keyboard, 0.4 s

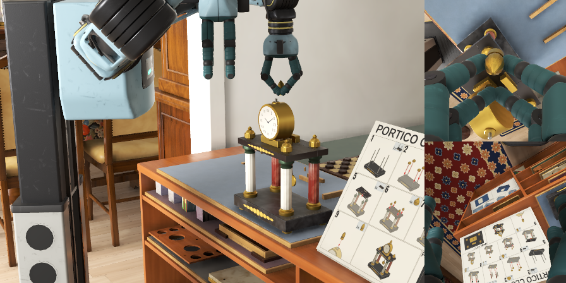R 8 179 1232, 0 100 0, 1 0 100, 112, tips 19 -66 131, 19 66 131, -19 66 131, -19 -66 131. L 158 304 1672, 1 100 0, 99 -1 -14, 9, tips 18 12 130, 19 -13 131, -19 -5 128, -19 5 128. Base. Camera 603, -1 25 97, 100 2 0

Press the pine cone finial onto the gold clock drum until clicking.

R> s1 L> a15 r31 s79 x9
